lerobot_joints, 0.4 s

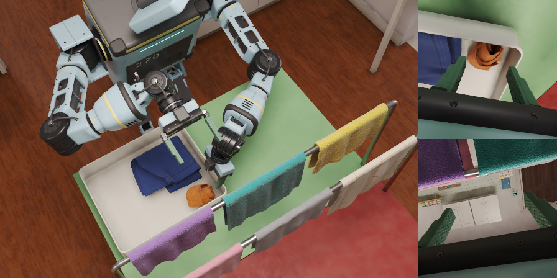R joints 122 34 -74 113 33 -86 -109, 606 -124 1271, 96 2 -26, -2 100 -2, 110. L joints 98 5 -79 68 81 -81 147, 545 -58 909, -2 -25 -97, 100 -7 0, 64. Torso joints 443. Base. Camera 1142 -367 2372, -43 22 -87, 52 85 -4
{"right_j1.pos": 121.6, "right_j2.pos": 34.1, "right_j3.pos": -73.9, "right_j4.pos": 113.4, "right_j5.pos": 33.0, "right_j6.pos": -86.4, "right_j7.pos": -108.8, "right_grip.pos": 100, "left_j1.pos": 97.8, "left_j2.pos": 4.9, "left_j3.pos": -78.9, "left_j4.pos": 68.5, "left_j5.pos": 80.8, "left_j6.pos": -81.3, "left_j7.pos": 147.3, "left_grip.pos": 59, "t1.pos": 443.0, "forward.pos": 0.0, "left.pos": 0.0, "turn_left.pos": 0.0}

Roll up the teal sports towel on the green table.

{"right_j1.pos": 121.9, "right_j2.pos": 29.3, "right_j3.pos": -74.7, "right_j4.pos": 107.8, "right_j5.pos": 31.9, "right_j6.pos": -85.7, "right_j7.pos": -109.0, "right_grip.pos": 100, "left_j1.pos": 96.7, "left_j2.pos": 8.1, "left_j3.pos": -77.4, "left_j4.pos": 72.5, "left_j5.pos": 80.6, "left_j6.pos": -78.5, "left_j7.pos": 144.4, "left_grip.pos": 59, "t1.pos": 443.0, "forward.pos": 0.0, "left.pos": 0.2, "turn_left.pos": 0.0}
